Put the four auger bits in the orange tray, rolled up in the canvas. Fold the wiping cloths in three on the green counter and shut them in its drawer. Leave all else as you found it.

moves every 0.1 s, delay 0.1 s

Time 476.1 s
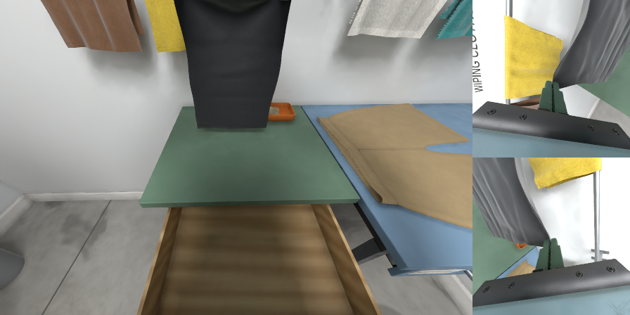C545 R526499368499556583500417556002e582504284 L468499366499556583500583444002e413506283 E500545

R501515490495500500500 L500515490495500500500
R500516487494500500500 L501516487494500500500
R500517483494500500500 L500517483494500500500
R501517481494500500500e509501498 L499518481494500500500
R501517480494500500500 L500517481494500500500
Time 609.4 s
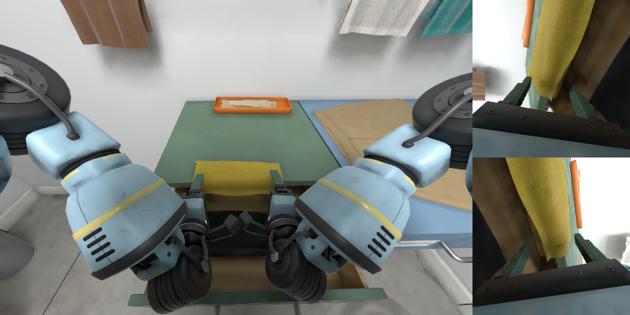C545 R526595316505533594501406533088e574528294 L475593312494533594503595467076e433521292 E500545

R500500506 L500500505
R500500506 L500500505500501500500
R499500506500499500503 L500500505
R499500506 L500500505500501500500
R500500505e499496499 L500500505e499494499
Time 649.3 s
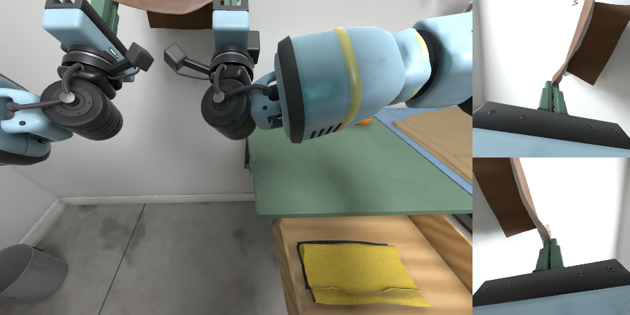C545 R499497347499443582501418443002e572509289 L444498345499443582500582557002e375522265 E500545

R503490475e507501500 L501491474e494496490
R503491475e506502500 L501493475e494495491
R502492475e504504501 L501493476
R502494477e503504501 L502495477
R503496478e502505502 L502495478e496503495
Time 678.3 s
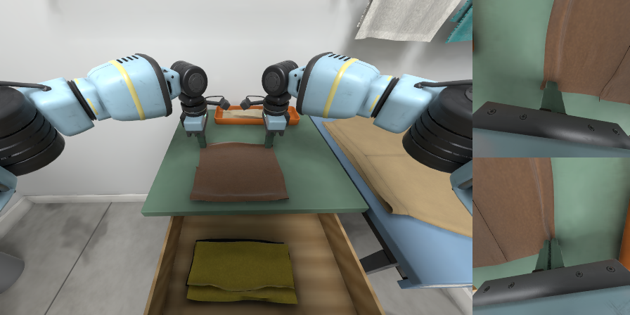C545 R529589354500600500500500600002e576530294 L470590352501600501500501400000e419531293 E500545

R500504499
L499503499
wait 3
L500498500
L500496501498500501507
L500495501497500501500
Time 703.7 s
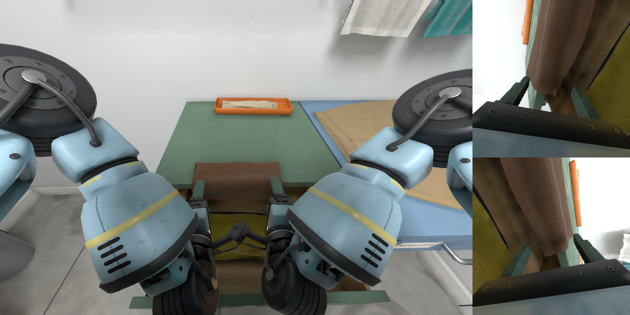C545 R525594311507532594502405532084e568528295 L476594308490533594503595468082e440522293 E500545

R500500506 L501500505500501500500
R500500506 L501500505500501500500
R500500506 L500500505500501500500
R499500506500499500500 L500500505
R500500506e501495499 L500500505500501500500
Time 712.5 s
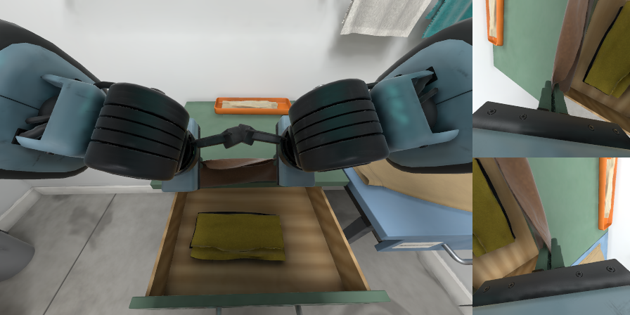C545 R525566314502583556503444583003e599510281 L476567311498583556503556417003e401510281 E500545

R501500488493500500500e503508502 L500499489493500500500
R501502487494500500500 L500501487494499500500
R500502487494500500500 L500502487495500500500
R500507489 L500508489496500500500
R500514492 L499515492
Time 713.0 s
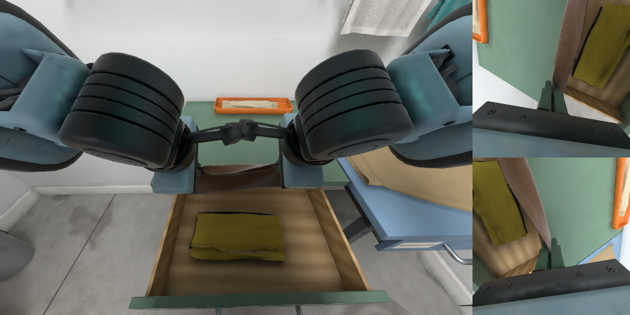C545 R525567308501588547503453588003e599512281 L476567305498588547503547412003e401510281 E500545

R500520494 L500520494
R500523496 L500522496
R500522498 L500523498
R500520500 L500521499
R500520501 L500520500e502508504
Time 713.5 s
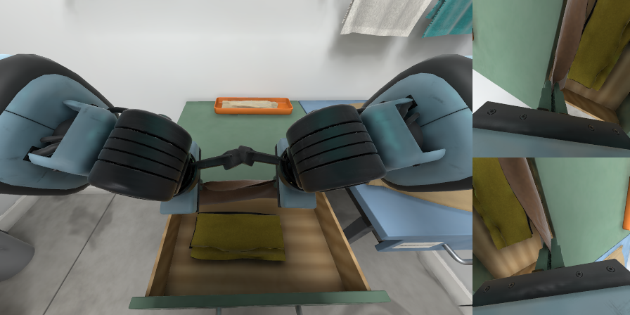C545 R525578306502588547503453588003e599518284 L476579303498588547503547412003e402516283 E500545

R499520501 L500519501
R499519502 L501519503
R500517502 L500518503
R500511502e500505502 L500511502
R500504501500500501500e500498499
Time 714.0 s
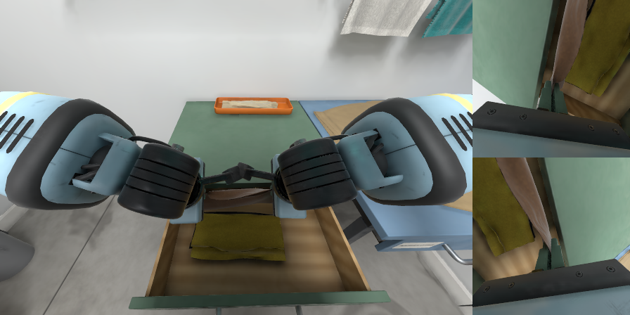C545 R525588307502588547503453588003e598524286 L476588304498589546503547412003e403521285 E500545

Re500498499
hold
R500498500
hold
hold
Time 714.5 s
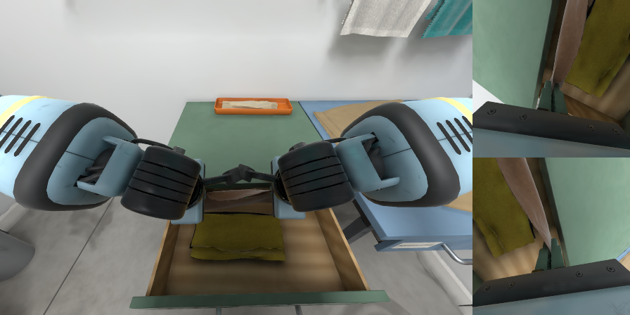C545 R525588307501588547503453588003e598523286 L476588304498588547503547412003e403521285 E500545

hold
hold
hold
hold
hold
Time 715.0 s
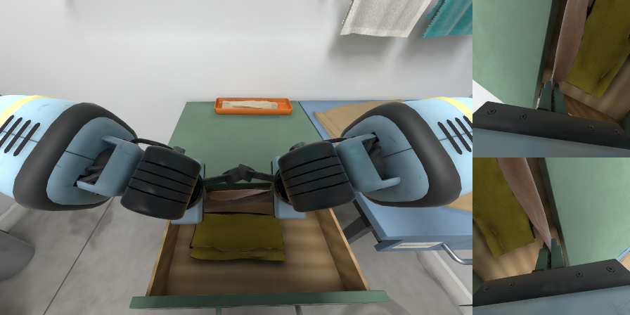C545 R525588307501588547503453588003e598523286 L476588304498588547503547412003e403521285 E500545

hold
hold
R500503497 L500503499
R501506493 L501505497
R501508491500501499500 L501506496500499500500
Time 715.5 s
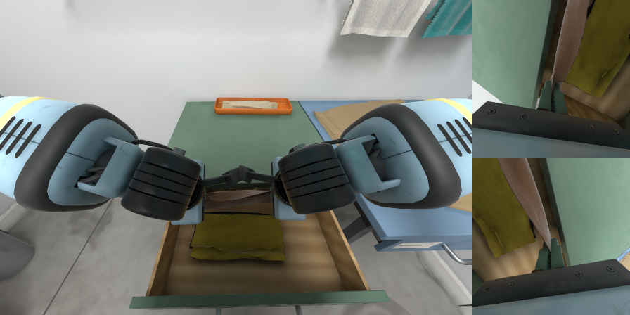C545 R525589306501588547503453588003e598524286 L477589303498588547503547412003e403522286 E500545

R501508491 L501507495
R500509492500501500500 L500508495500499499500
R501509492 L500508494
R501510491499500500500 L500509493
R500510491 L501510492
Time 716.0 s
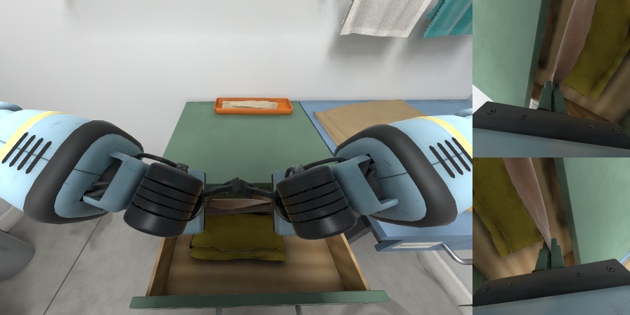C545 R525594301502588547504453588003e597527287 L477593300498588547505547412003e404525287 E500545

R500511491498500500500 L501511491499500500500
R500511491 L500512490498500500500
R500511491 L500512489
R500511490499500500500 L500512488499500500500
R500511489498500500500 L500512488e506504503
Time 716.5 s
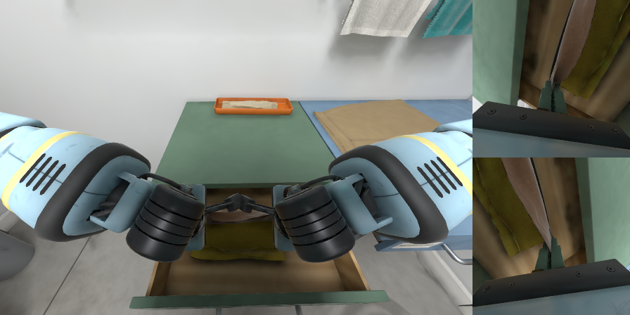C545 R525600296503589545504455589003e595531288 L477599295498589545505545411003e406529288 E500545

R500511489 L500512488499500500500
R500511489498500500500e495506502 L500511488
R500511490e495506502 L499512488499500500500
R500511491499500501500e498505502 L500512490
R500511492e498506502 L500512491
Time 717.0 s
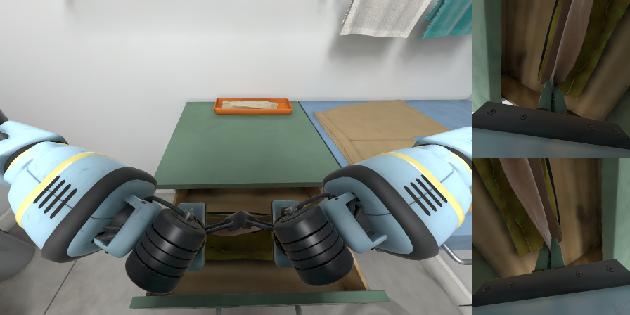C545 R525605290502590543504457590003e593534290 L477605288498590544505544410003e409532290 E500545

R500509494499500500500e498506502 L500509492
R500508495 L500508493
R500507496 L500509495
R500505498 L500508497
R500504499
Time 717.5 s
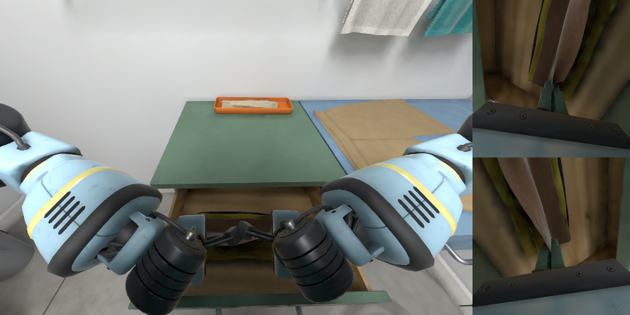C545 R525609288502591542504458591003e592537290 L477610285498590544505544410003e411536291 E500545

L500501499
R500500500
hold
hold
R500500500500501500510 L500500500499499500508
R500500500500501500518 L500500500499499500518
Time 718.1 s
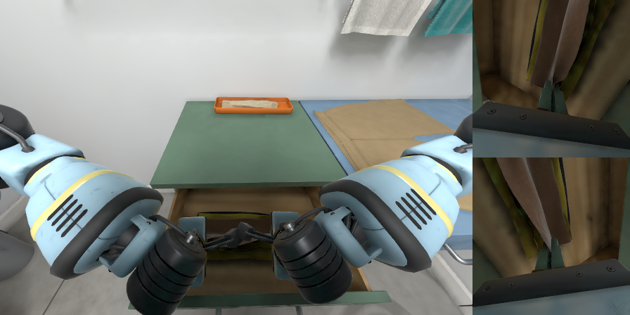C545 R525610287502591542504458591003e592537290 L477610285498590544505544410003e411536291 E500545

R500499499499501501500 L500499500499499500500
R500499499499501501511 L500498499499499500511
R500499499 L500498498
R500498498499501500500 L500498498499499501500
R500496496498502500500 L500496496498498500500
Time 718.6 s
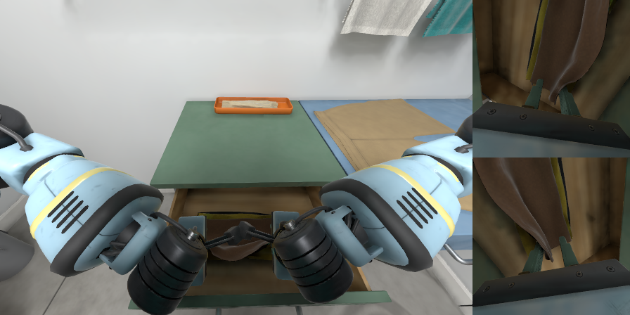C545 R525609287502591541506459591032e592537290 L477610284497590543506543410032e411536291 E500545

R500493495498502500500 L500493495498498500500
R500490493498502500500 L500490493498498500500
R500487492498502500503 L500487492498498500503
R501484493498502500500 L500484493498498500500
R501483495498502500500 L500483495497498500500
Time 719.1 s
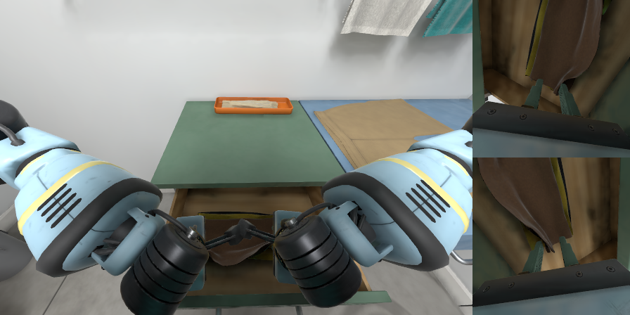C545 R525604284504593537510462592035e592533290 L477604281496592539510539409035e412532291 E500545

R501482499497502500500 L499482499497498500500
R501480503497501500500 L498480504497499499500e488484494
R502478507498500500500 L497478507497500499500
R502477509498499500500 L496476509497501500500
R503476511501498500500 L494475512500502500500
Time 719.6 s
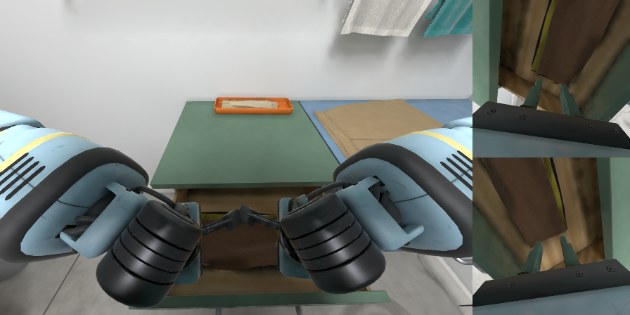C545 R526593285504594533512466594035e596527287 L476594282496594534512534407035e406525288 E500545

R503474514504496500500e511482491 L494474514504504500500
R504472517505495499500e510482490 L492472517505505501500
R504471519506495499500e512484490 L491471519505506501500
R504471522506494500500e513486488 L490470523506506500500
R504471523505495500500 L490471523506505500500
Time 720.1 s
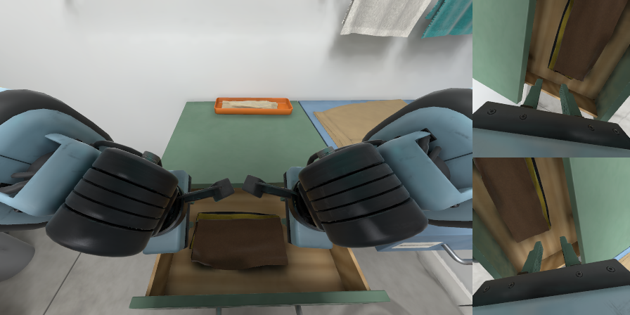C545 R527581292502592539505461592035e601520283 L472581290498592539505539408035e399519283 E500545

R503482515503497499500 L493482515
hold
R500500501
L501500500
hold
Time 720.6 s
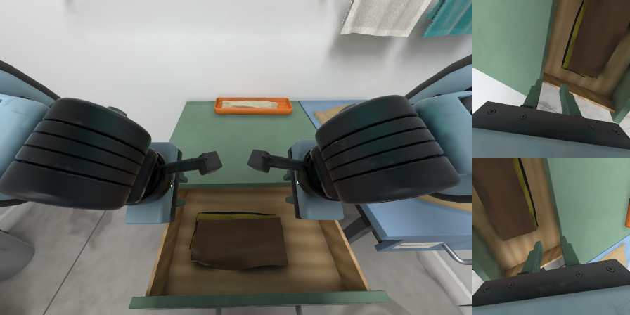C545 R529572299500590544500456590035e604516280 L470573296500590543501543410035e393516278 E500545

B491503500
B476508500
B463513500
B458514499
B462513499
